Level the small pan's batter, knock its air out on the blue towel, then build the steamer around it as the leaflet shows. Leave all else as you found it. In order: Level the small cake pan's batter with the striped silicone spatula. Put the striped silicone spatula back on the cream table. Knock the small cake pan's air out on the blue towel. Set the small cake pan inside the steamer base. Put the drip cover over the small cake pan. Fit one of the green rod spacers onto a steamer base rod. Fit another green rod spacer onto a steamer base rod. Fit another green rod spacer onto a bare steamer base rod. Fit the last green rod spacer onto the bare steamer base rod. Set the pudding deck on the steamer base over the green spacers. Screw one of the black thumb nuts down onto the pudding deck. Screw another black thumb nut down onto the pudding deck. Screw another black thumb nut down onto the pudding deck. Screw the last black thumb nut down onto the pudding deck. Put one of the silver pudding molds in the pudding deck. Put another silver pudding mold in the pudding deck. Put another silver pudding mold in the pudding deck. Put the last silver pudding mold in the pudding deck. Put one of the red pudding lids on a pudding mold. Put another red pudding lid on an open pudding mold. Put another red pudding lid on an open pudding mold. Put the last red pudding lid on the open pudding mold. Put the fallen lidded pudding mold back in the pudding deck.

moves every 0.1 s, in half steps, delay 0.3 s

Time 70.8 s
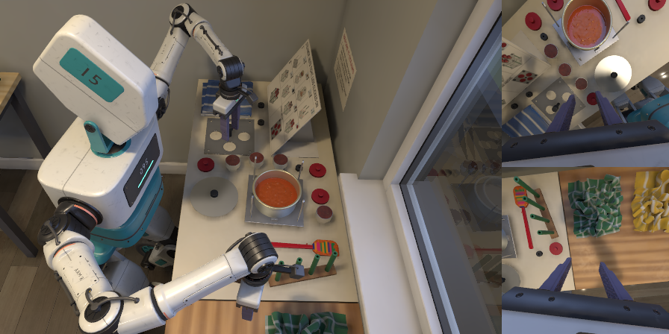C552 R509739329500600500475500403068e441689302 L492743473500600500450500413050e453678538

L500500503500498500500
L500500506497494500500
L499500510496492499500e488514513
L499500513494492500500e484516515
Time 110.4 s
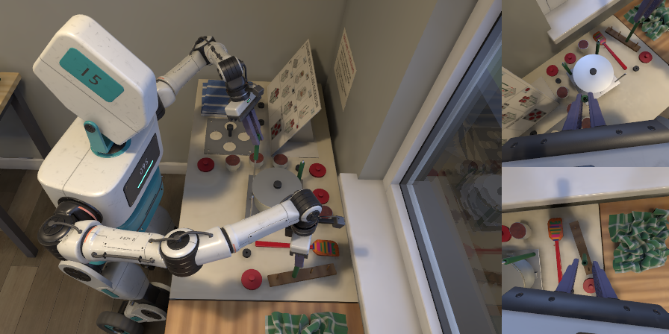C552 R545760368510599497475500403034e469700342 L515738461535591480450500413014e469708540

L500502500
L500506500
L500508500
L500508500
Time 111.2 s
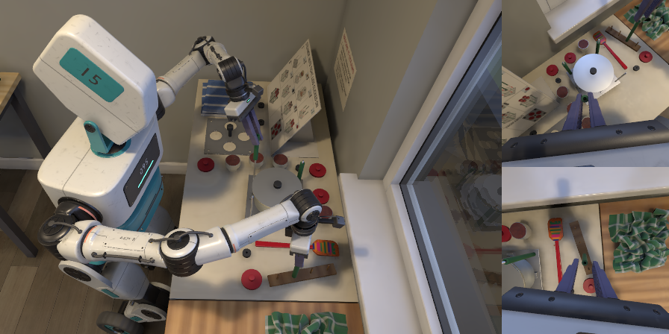C552 R545760369510599497475500403034e469700342 L515739461536591480450500413014e469708540

hold
R500522500 L499522499
R501544501 L499548499
R501554501 L500572500
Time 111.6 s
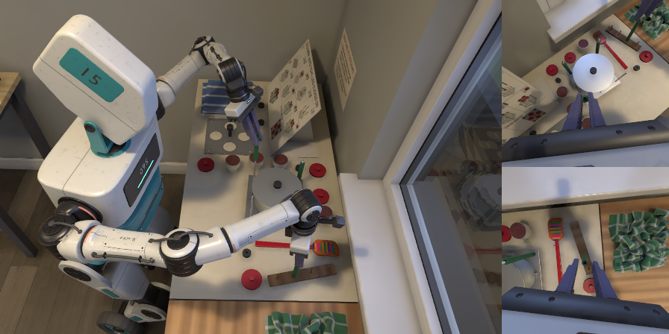C552 R545760369510599497475500403034e469700342 L515739461536591480450500413014e469708540

R501548501500500500466 L501584501
R501530501 L500586500
L499580499
L500562500
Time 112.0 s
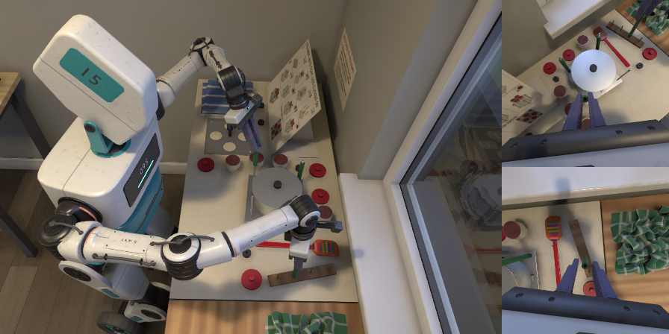C552 R546767369510599497475500403034e470703341 L515749461535591480450500413014e466711542

L499544501500500500512
L499522501
L500506500
hold
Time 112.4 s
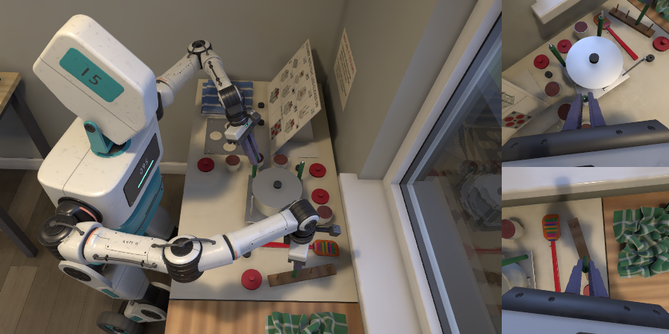C552 R546771369510599497475500403014e470705341 L515766461535591480450500413014e463715544

hold
hold
hold
hold
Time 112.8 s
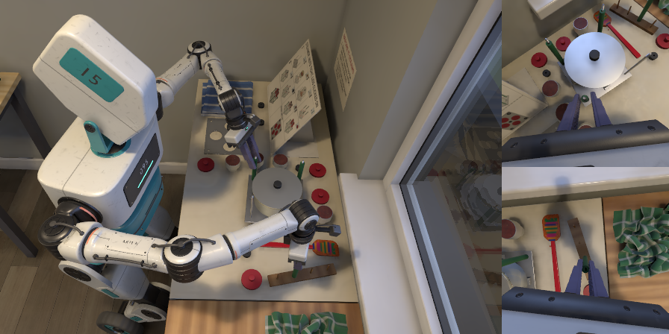C552 R546771369510599497475500403014e470705341 L515769461536591480450500413026e463716544

R500470500 L500470500
R497436503 L497444506501502501522
R486414522500494500500 L485448538502506504500
R470412545500486500500 L470470575505510507500
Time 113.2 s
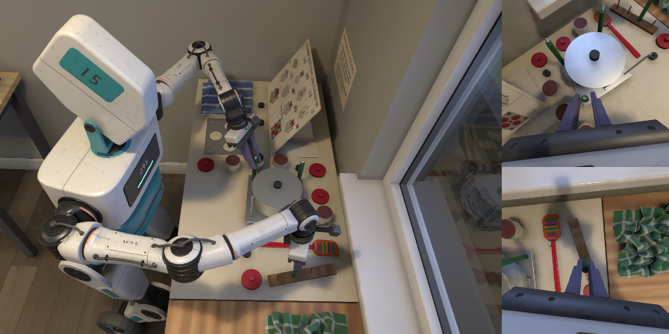C552 R546771369510599497475500403014e470705341 L515769461535591480450500413026e463716544

R450424576500478500500 L457496604506512508500
R438440595500474500500 L451514614508516510500
R433450604501470501500e495482509 L450522619509516511500e377512526
R432452603500470503500e493466526 L451524620509516511500
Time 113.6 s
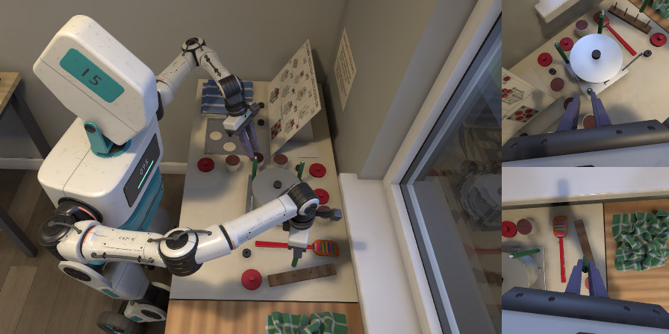C552 R544757372510599498478500403014e469697342 L513760466533592480448500415026e456714547

R432452603500470503500 L451524617509516511500
R433450604500470500500 L449526616509516511500
R436452598501472501500 L460528598509512508500
R441460590501474501500 L471534574507510507500
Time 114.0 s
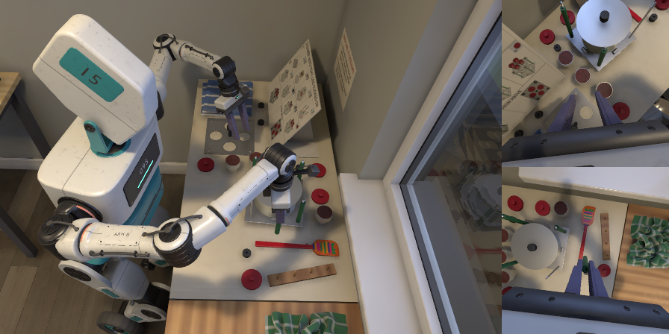C552 R529743395511599500501500400014e467689345 L501763495523596482437500422048e429716553

R459488563501482501500 L482544543504506504500
R478516537500490500500 L491548519
R492518515 L499530504
R499508501 L501510501
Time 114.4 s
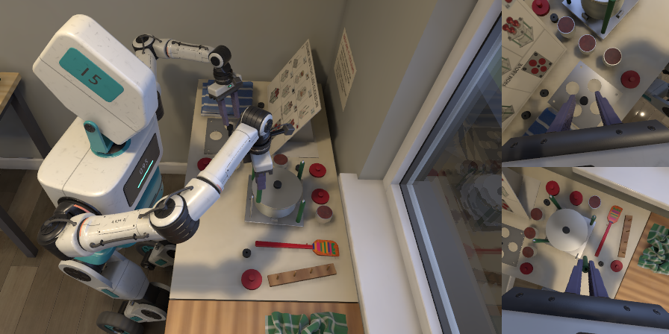C552 R514732416510599502522500402014e465683355 L492769516515598485430500428048e412716552

R501500499501500501500
R501500499
R500500500
hold
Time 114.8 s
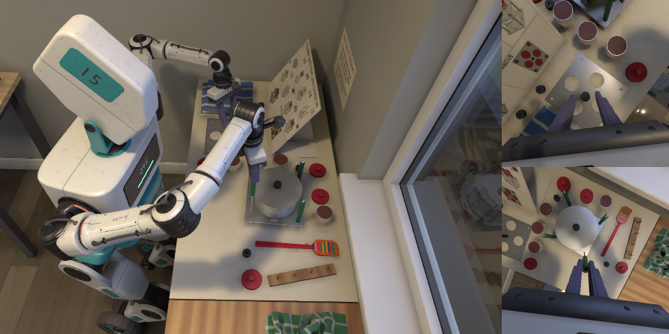C552 R511735421510599502526499404014e466683357 L491776518515598485430500429048e410716551

R500504500
R500508500
R500510500
R500508500
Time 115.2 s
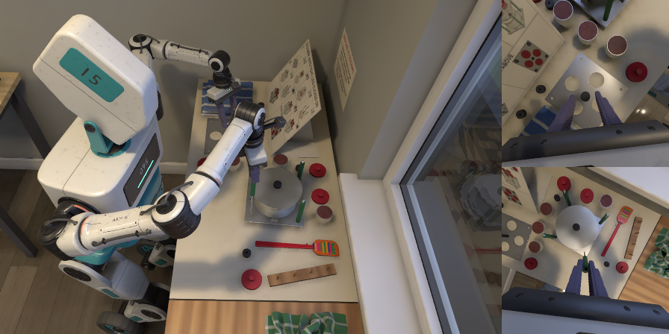C552 R511735421509600503526500404014e466683357 L491776518515598485430500429048e410716551

R500508500
R500510500
R500510500
R500510500
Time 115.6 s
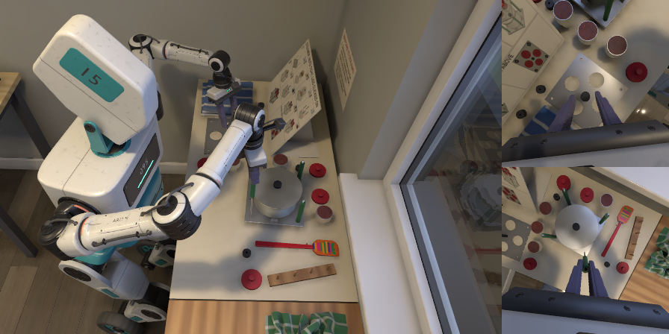C552 R511737421510600503526500404014e466684356 L491776518515598485430500429048e410716551

R500510500
R500510500
hold
hold
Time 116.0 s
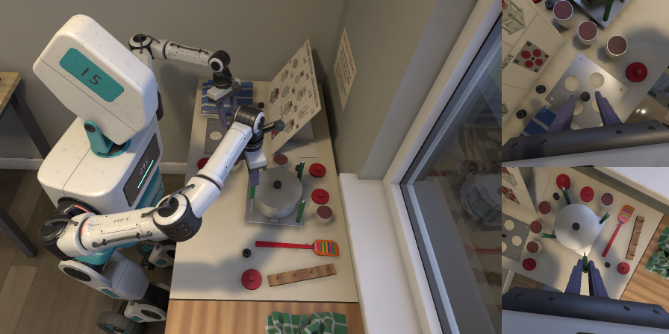C552 R511739421510600503526500404014e467685356 L491776518515598485430500429048e410716551

hold
R500522500e501500499 L501520499e501506501
R500548500e507518490 L501540499e501506501
R500572500 L501546499e500502497
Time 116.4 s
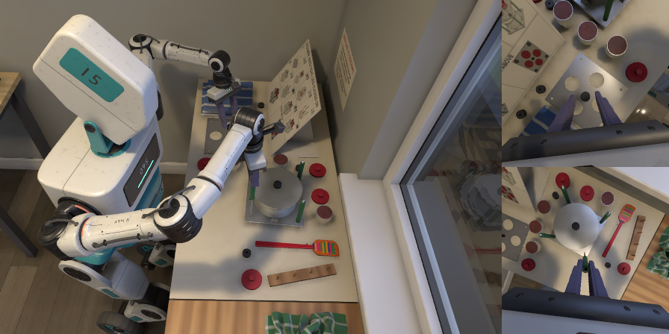C552 R511740421510600503526500404014e467686355 L491776518515598485430500429048e410716551

R500584500 L500542500500500500460
R500586500 L500526500500500500460
R500580500 L500508500500500500460
R500564500
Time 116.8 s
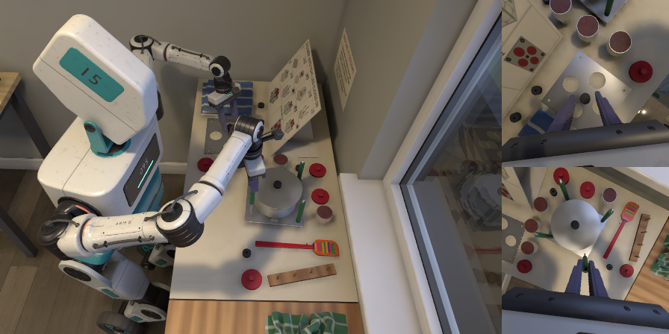C552 R511749421510600503526500404014e468690354 L491783518514598485430500429048e410717551

R500544500500500500512 L500500500500500500474
R499522499
R500506500
R500500500
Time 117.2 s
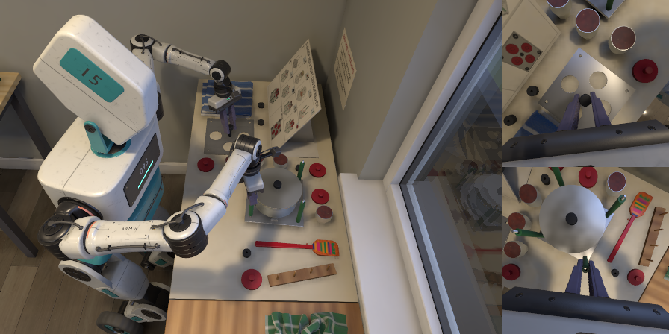C552 R511766421510600503526500404014e470698352 L491786518515598485430500429025e410716551

hold
hold
hold
hold
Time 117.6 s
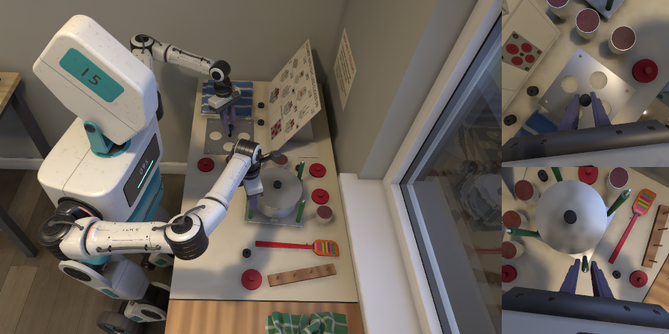C552 R511769421510600503526500404026e471699352 L491786518515598485430500429025e410716552

R500474500 L500472500
R501444499 L500442500
R498416487500502500500 L500416500e507506501
R494406471500508500500 L501400499e516506503
